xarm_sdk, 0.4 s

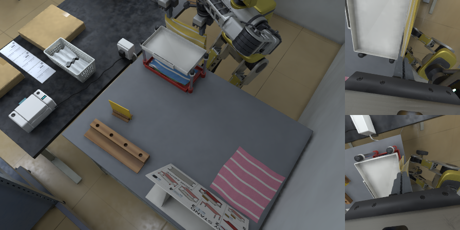R 318 -191 275, -1 -1 -100, -93 -36 1, 2. L 247 -10 274, -2 -1 -100, -93 -37 2, 3. Base. Camera 856 705 1236, -24 -38 -89, -85 53 -1
right.set_servo_cartesian([317.7, -190.9, 274.6, 179.3, -0.1, -68.8])
right.set_gripper_position(17)
left.set_servo_cartesian([246.5, -10.1, 273.7, 179.1, 0.0, -68.6])
left.set_gripper_position(20)
base.move(0.0, 0.0, 0.0)

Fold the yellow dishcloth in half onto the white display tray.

right.set_servo_cartesian([335.0, -183.7, 253.5, 177.9, 0.1, -68.8])
right.set_gripper_position(0)
left.set_servo_cartesian([264.0, -3.5, 253.7, 177.5, 0.2, -68.6])
left.set_gripper_position(44)
base.move(0.2, 0.1, 0.0)
